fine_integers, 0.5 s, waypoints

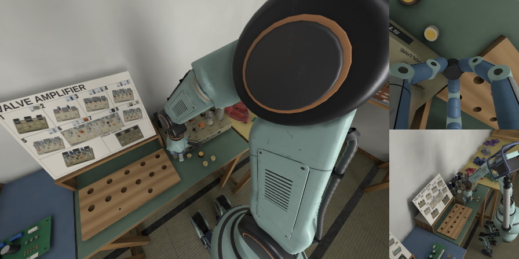R 338 70 83, -1 0 -100, -24 97 0, 19, tips 0 -19 146, 13 7 146, -16 9 146. Base. Camera 43 170 629, 55 -34 -77, -52 -85 0
33789,7024,8252,3808,-31114,-33,1865,0,-1866,14580,1312,745,14637,-1605,864,14609,0,0,0

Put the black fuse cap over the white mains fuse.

40619,-1816,15789,6487,-30652,-47,406,0,-683,14067,-253,-161,13665,-6,33,13758,-6,17,0
